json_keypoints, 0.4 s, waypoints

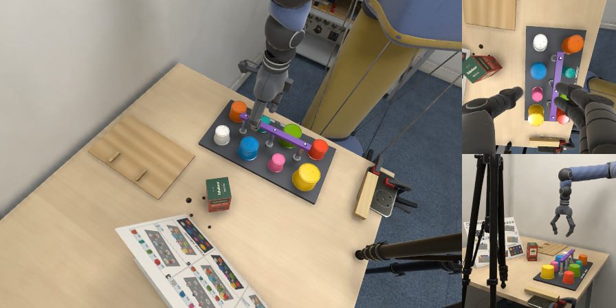R 385 -561 238, -1 2 -100, -89 45 2, 60, tips 0 -42 177, 15 40 178, -15 40 178. Base. Camera 831 -669 783, -49 4 -87, -4 100 7
{"arm": {"points": [385.7, -562.9, 357.7, 420.3, -578.7, 237.1, 349.0, -543.1, 238.3], "thumb": [0.0, -41.9, 176.6], "index": [15.2, 40.2, 178.2], "middle": [-15.2, 40.4, 178.1]}, "base": [0.0, 0.0, 0.000]}

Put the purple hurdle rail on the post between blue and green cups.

{"arm": {"points": [424.5, -629.3, 370.4, 459.5, -645.6, 250.0, 388.3, -610.1, 250.8], "thumb": [0.0, -41.2, 176.5], "index": [15.2, 39.5, 178.1], "middle": [-15.2, 39.7, 178.0]}}
